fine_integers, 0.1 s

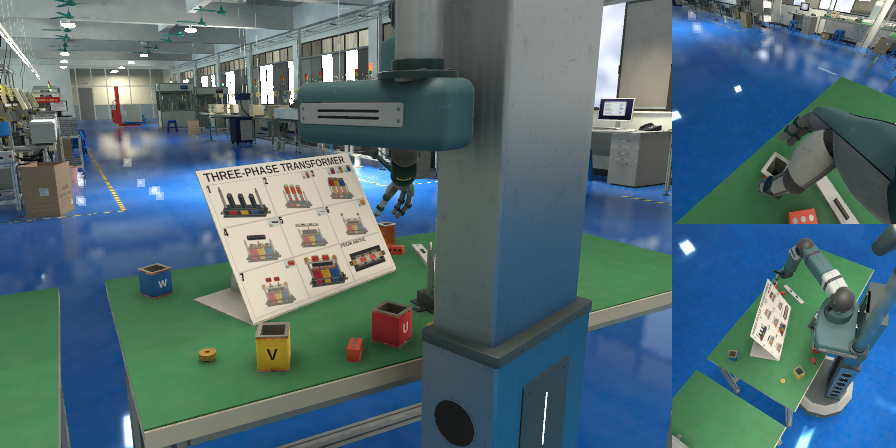R 539 -450 101, 51 16 -85, 6 -99 -15, 65, tips 15 7 125, 21 86 126, 4 87 126. Base. Camera -461 671 416, 72 -66 -23, -68 -73 -1
53893,-45004,10055,-28708,-292,-7925,6490,1534,668,12479,2133,8641,12562,446,8675,12571,0,0,0

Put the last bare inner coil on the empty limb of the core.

53866,-45048,9754,-28724,-286,-7911,6348,1537,822,12480,2132,8439,12564,448,8434,12572,-6,0,5
